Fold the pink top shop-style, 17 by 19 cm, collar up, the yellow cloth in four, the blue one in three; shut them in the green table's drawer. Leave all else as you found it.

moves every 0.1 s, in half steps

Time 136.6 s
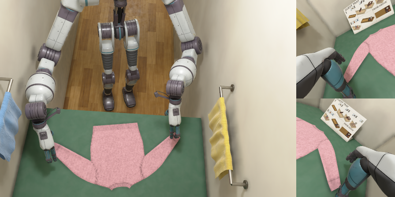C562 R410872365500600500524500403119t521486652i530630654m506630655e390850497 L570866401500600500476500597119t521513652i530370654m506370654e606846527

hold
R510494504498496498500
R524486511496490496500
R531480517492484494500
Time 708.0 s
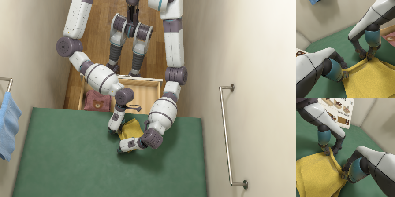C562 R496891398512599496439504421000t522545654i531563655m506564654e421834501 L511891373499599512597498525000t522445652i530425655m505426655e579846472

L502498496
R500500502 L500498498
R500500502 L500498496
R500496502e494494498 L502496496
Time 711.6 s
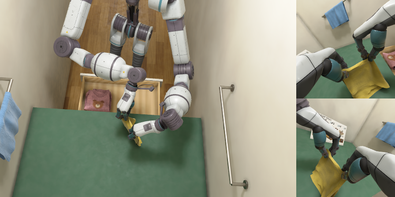C562 R504856406498597477443480420000t522546654i531563655m506563654e420825494 L522856382477597504591520536000t522445652i530426655m505427654e592850483

R498486502498498502500 L504484502498494504500
L502492502
hold
hold
hold
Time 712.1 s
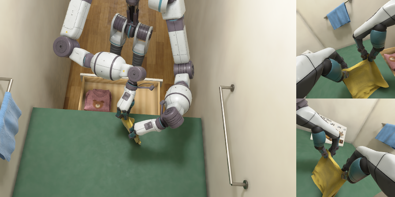C562 R504854406498597476444479420000t522546654i531563655m506563654e420825493 L522855382476597503590521538000t522445652i530426655m505427654e592850485

hold
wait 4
R492496506500498500500 L496494502500496500500
R484494509498496500500 L490492510500494500500
R473492513498492500500e462490510 L483490515498492500500
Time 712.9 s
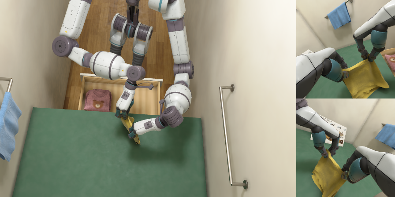C562 R503854406498597476444479420000t522546654i531563655m506563654e417825494 L521854383476597503590521539000t522445652i530426655m505427654e592851485

R467490517500490500500 L479488521498490502500
R459486518500488502500 L473486527500486502500
R457488522498488502500 L469486529500484502500e481522529
R455486522498488500500 L469484531498486502500e479522531
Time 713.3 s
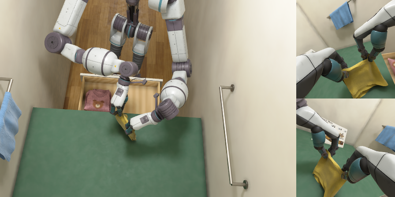C562 R495851410499597474452477416000t522546654i531563655m506563654e406823498 L515851389475597500585522548000t522445652i530426655m505427654e589855491

R455486520498486500500 L469484531498486502500
R459486518498488500500 L473486527498486502500
R465490517500490502500e453486522 L477490525500488502500
R473494513500492502500e461486516 L481492519500490502500
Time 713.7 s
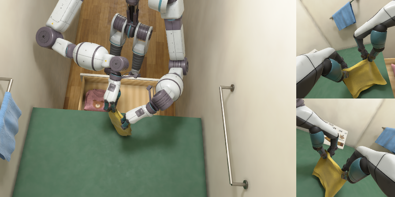C562 R487849414501596473458476412000t522546654i531563655m506563654e395820504 L509849394474596497580524555000t521445652i530426655m505427654e586858497

R482494509500494500500e471488513 L486492511
R490496506e484494507 L492496506500498500500
R494498500500498500500e494498504 L498498502500498500500
L502500500
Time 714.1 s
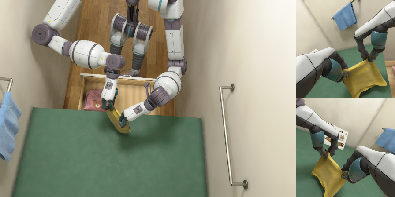C562 R484847415502596473462476411000t522546654i531563655m506563654e391818506 L507848397474596495578524558000t521445652i530426655m505427654e584860498

R500500500
hold
Re512522510
Re525548525
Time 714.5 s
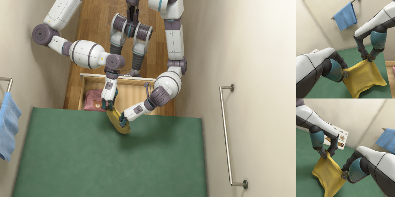C562 R484847415502596473462476411000t522546654i531563655m506563654e392820507 L507847397473596495578524558000t521445652i530426655m505427654e584860498

Re533562533
R500500500e537564536
Re543562536
Re545560536
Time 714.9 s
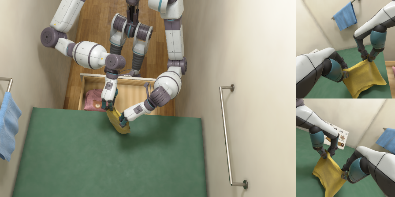C562 R484847415502596474462476411000t522545654i531563655m506563654e399833514 L507848397473596495578524558000t521445652i530426655m505427654e584860498

Re549558536
R500502500e553558538
Re555554536
Re559550536
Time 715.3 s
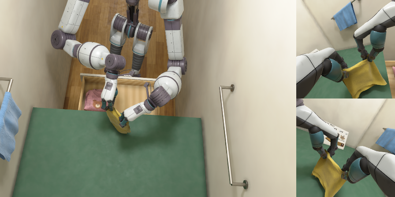C562 R484847415502596473462476410000t522545654i531563655m506563654e410845522 L507847397473596495578524558000t521445652i530426655m505427654e584860498

Re562550539
R500500500e565546537
Re567544537
R498502500e557534530
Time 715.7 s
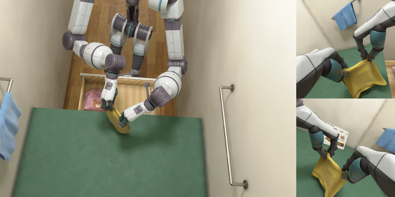C562 R484847415502596474462476410000t522545654i531563655m506562654e424855529 L507848397473596495578524558000t521445652i530426655m505427654e584860498

hold
hold
hold
hold
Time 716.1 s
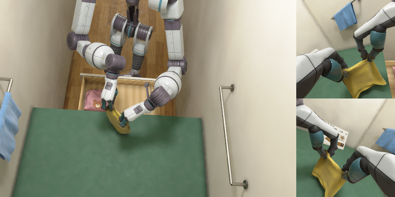C562 R484848415502596473462476411000t522545654i531563655m506562654e427857531 L507847397473596495578524558000t521445652i530426655m505427654e584860498

R500500502
hold
hold
hold
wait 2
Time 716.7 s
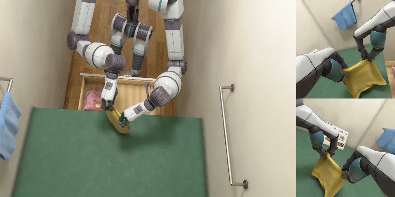C562 R484847415502596473462476411000t522546654i531563655m506562654e427857531 L507847397473596495578524558000t521445652i530426655m505427654e584860498

hold
hold
hold
hold
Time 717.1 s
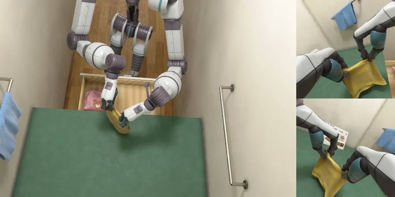C562 R484847415502596473462476411000t522546654i531563655m506562654e427857531 L507847397473596495578524558000t521445652i530426655m505427654e584860498

hold
hold
B496499503
B486498511
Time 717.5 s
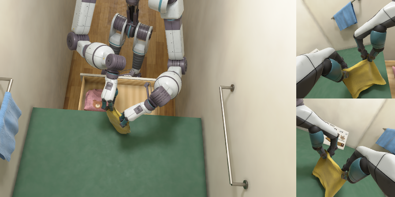C562 R484848415502596473463476410000t522546654i531563655m506562654e427857531 L507848397473596495577524558000t521445652i530426655m505427654e585860499

B473495522
B461493532
B451491539
B444489545
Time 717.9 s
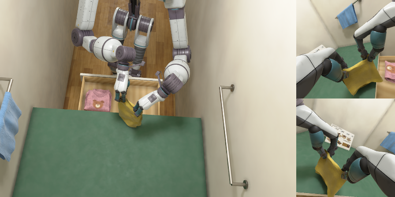C562 R500848429504596474471476407000t522546654i531563655m506562654e434857540 L525848413474596493572524565000t521445652i530426655m505427654e593860522

B439488549
B438487551
B440487549
B444489546
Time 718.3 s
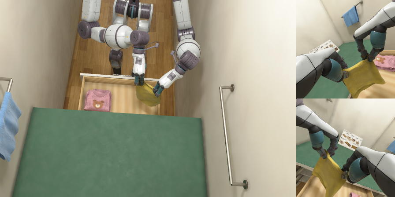C562 R527847461508596474486476404000t522546654i531563655m506562653e442857556 L554847449475596489560525576000t521445652i530426655m505427654e602860562

B450490541
B459492534
B470494525
B482497515
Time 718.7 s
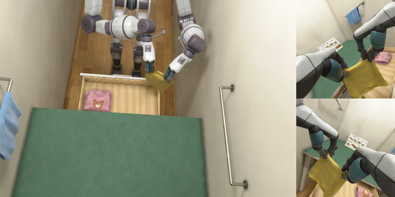C562 R540847481511596475496475403000t522546654i531563655m506562653e446857568 L568847472476596486553525581000t521445652i530426655m505427654e605860591

hold
hold
R500504492 B500500500
R500502498500500500500 L500502498
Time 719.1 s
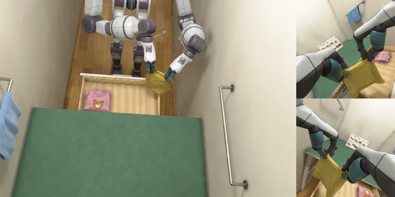C562 R540848480511596476496476403000t522546654i531563655m506562653e447857569 L568848471477596487552524582000t521445652i530426655m505427654e605860594

hold
hold
hold
hold
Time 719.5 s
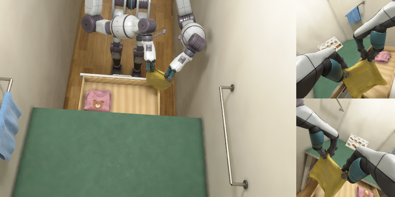C562 R540847481511596475496475403000t522546654i531563655m506562653e447857570 L568847472477596486552524582000t521445652i530426655m505427654e605860594

hold
hold
hold
hold
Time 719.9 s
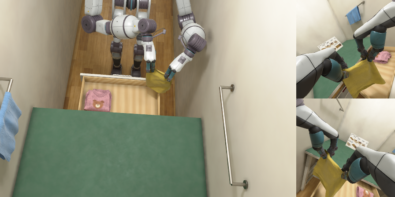C562 R540847481511596475496475403000t522546654i531563655m506562653e447857570 L568847472477596486552524582000t521445652i530426655m505427654e605860594

hold
hold
hold
hold
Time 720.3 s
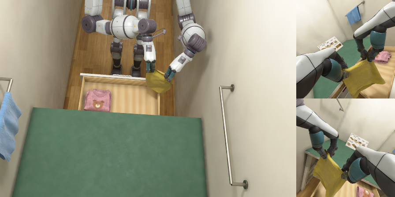C562 R540847481511596475496475403000t522546654i531563655m506562653e447857570 L568848472477596486552524582000t521445652i530426655m505427654e605860594

hold
hold
hold
hold
